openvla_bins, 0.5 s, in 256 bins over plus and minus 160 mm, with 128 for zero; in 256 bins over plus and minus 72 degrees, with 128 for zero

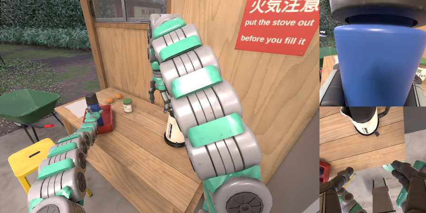R -1 -7 686, 0 85 52, 66 39 -64, 88, tips 0 -53 145, 12 52 146, -12 52 147. L -480 12 1057, -24 -50 83, 97 -12 21, 21, tips 0 26 143, 12 -12 144, -12 -12 144. Camera 715, 0 -85 -52

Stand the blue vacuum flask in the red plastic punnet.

128 128 128 128 128 128 179 128 128 128 128 128 128 128 128 128 127 142 136 128 128 128 11 128 128 128 128 128 128 128 128 128
